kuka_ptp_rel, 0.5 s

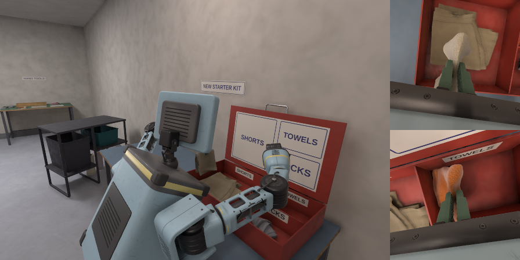R joints 131 17 -89 56 84 -83 -141, 717 -145 1016, 35 2 -94, 2 -100 -1, 8. L joints 153 49 -91 114 97 -92 -118, 498 219 1112, 41 -1 -91, -5 -100 -1, 11. Torso joints 362. Base. Camera -223 -668 1561, 56 78 -26, 81 -58 1

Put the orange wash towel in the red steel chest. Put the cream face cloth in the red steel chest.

R: PTP_REL {A1 -2.86, A2 4.82, A3 0.52, A4 4.01, A5 -0.67, A6 2.60, A7 -0.88}
R: GRIP(4.3)
L: GRIP(6.5)
